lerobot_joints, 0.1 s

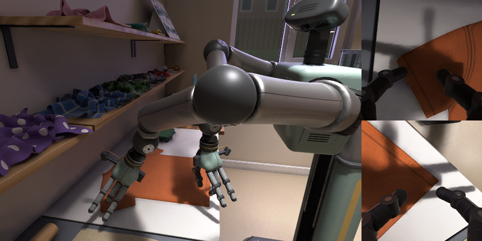R joints 113 -18 -112 94 -58 20 68, 373 165 821, 0 0 -100, -71 70 0, 37, tips 0 -28 145, 23 102 129, 0 26 146, -23 103 129. L joints 105 40 -123 98 -48 -17 -125, 671 246 809, 50 0 -86, 0 -100 0, 37, tips 0 29 145, 23 -102 130, 0 -26 146, -23 -102 130. Torso joints 624. Base. Camera 364 789 1268, 15 -93 -32, -99 -17 2
{"right_j1.pos": 113.4, "right_j2.pos": -18.2, "right_j3.pos": -112.2, "right_j4.pos": 94.5, "right_j5.pos": -58.3, "right_j6.pos": 19.5, "right_j7.pos": 68.4, "right_grip.pos": 29, "right_thumb_x.pos": 0.0, "right_thumb_y.pos": -28.1, "right_thumb_z.pos": 144.7, "right_index_x.pos": 23.0, "right_index_y.pos": 102.2, "right_index_z.pos": 129.4, "right_middle_x.pos": 0.0, "right_middle_y.pos": 26.3, "right_middle_z.pos": 146.4, "right_ring_x.pos": -23.0, "right_ring_y.pos": 102.5, "right_ring_z.pos": 129.0, "left_j1.pos": 105.5, "left_j2.pos": 40.4, "left_j3.pos": -123.4, "left_j4.pos": 98.0, "left_j5.pos": -48.4, "left_j6.pos": -16.9, "left_j7.pos": -125.1, "left_grip.pos": 29, "left_thumb_x.pos": 0.0, "left_thumb_y.pos": 28.6, "left_thumb_z.pos": 144.6, "left_index_x.pos": 23.0, "left_index_y.pos": -101.6, "left_index_z.pos": 130.1, "left_middle_x.pos": 0.0, "left_middle_y.pos": -26.3, "left_middle_z.pos": 146.4, "left_ring_x.pos": -23.0, "left_ring_y.pos": -101.6, "left_ring_z.pos": 130.1, "t1.pos": 623.7, "forward.pos": 0.0, "left.pos": 0.0, "turn_left.pos": 0.0}

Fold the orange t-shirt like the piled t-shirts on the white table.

{"right_j1.pos": 113.1, "right_j2.pos": -18.3, "right_j3.pos": -112.6, "right_j4.pos": 94.2, "right_j5.pos": -58.2, "right_j6.pos": 19.3, "right_j7.pos": 68.2, "right_grip.pos": 29, "right_thumb_x.pos": 0.0, "right_thumb_y.pos": -27.9, "right_thumb_z.pos": 144.7, "right_index_x.pos": 23.0, "right_index_y.pos": 102.7, "right_index_z.pos": 129.7, "right_middle_x.pos": 0.0, "right_middle_y.pos": 26.0, "right_middle_z.pos": 146.5, "right_ring_x.pos": -23.0, "right_ring_y.pos": 103.1, "right_ring_z.pos": 129.4, "left_j1.pos": 105.2, "left_j2.pos": 39.9, "left_j3.pos": -123.3, "left_j4.pos": 97.0, "left_j5.pos": -48.5, "left_j6.pos": -16.0, "left_j7.pos": -125.3, "left_grip.pos": 29, "left_thumb_x.pos": 0.0, "left_thumb_y.pos": 28.1, "left_thumb_z.pos": 144.4, "left_index_x.pos": 23.0, "left_index_y.pos": -103.2, "left_index_z.pos": 129.4, "left_middle_x.pos": 0.0, "left_middle_y.pos": -26.0, "left_middle_z.pos": 146.9, "left_ring_x.pos": -23.0, "left_ring_y.pos": -103.2, "left_ring_z.pos": 129.4, "t1.pos": 623.7, "forward.pos": 0.0, "left.pos": -0.1, "turn_left.pos": 0.0}
